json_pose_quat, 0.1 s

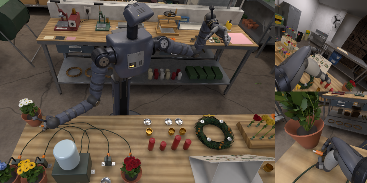R 84 -684 3, -14 -52 -84, -93 37 -7, 15, tips 16 26 107, 17 68 108, 7 44 74, -10 41 66, -22 39 60. L 387 381 605, 48 -78 -40, -88 -44 -19, 96, tips 15 12 123, 21 -106 124, 4 -106 125, -13 -107 122, -28 -104 102. Base. Camera 993 -514 1114, -60 38 -71, 48 88 7
{"right": {"position": [0.084, -0.684, 0.003], "rotation": [0.212, 0.532, -0.799, 0.183], "gripper": 0.015, "thumb": [0.016, 0.026, 0.107], "index": [0.017, 0.068, 0.108], "middle": [0.007, 0.044, 0.074], "ring": [-0.010, 0.041, 0.066], "little": [-0.022, 0.039, 0.060]}, "left": {"position": [0.387, 0.381, 0.605], "rotation": [0.216, 0.681, -0.485, 0.504], "gripper": 0.096, "thumb": [0.015, 0.012, 0.123], "index": [0.021, -0.106, 0.124], "middle": [0.004, -0.106, 0.125], "ring": [-0.013, -0.107, 0.122], "little": [-0.028, -0.104, 0.102]}, "base": [0.000, 0.000, 0.000]}

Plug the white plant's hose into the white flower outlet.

{"right": {"position": [0.083, -0.685, 0.002], "index": [0.017, 0.069, 0.108], "little": [-0.021, 0.039, 0.060]}}
